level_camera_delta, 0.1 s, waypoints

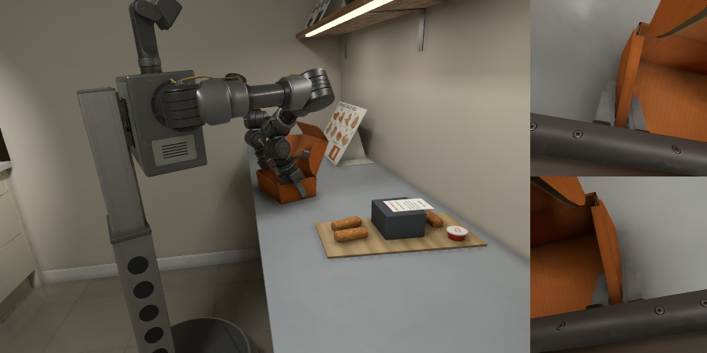R 105 465 1170, 41 90 16, 38 0 -92, 9. L 25 463 1375, 42 89 18, 38 0 -92, 10. Base. Camera 490, -2 31 95, 100 8 0

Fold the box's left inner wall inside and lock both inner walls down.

R505503504499500501498 L504503503500500500498 B500500500
